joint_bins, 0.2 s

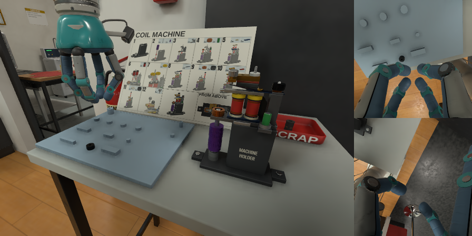R joints 112 71 -91 112 -64 86 -10, 403 -240 245, 0 -1 -100, -34 -94 1, 30, tips 0 -21 111, 94 0 111, 0 22 111, -93 0 111. L joints 77 77 -69 124 -83 85 2, 376 284 129, -1 -1 -100, 48 -88 1, 18, tips 0 18 121, 14 0 121, 0 -14 121, -14 0 121. Torso joints 467. Base. Head 22 24. Camera 162 35 214, 85 34 -41, 37 -93 0

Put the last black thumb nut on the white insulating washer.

128 128 128 128 128 128 128 60 128 128 128 128 128 128 128 128 128 128 128 128 116 137 124 132 119 118 158 51 128 130 129 132 128 130 128 124 130 124 128 130 128 128 128 128 128 128
